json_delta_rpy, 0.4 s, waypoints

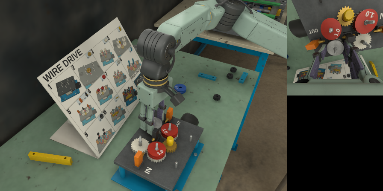R 630 397 935, 0 0 -100, 21 98 0, 47. Base. Camera 402 854 1467, 38 -66 -65, -87 -49 0

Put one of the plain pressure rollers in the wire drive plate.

{"arm": {"position": {"x": 0.0, "y": 0.0, "z": -1.0}, "grip": 0.52}}
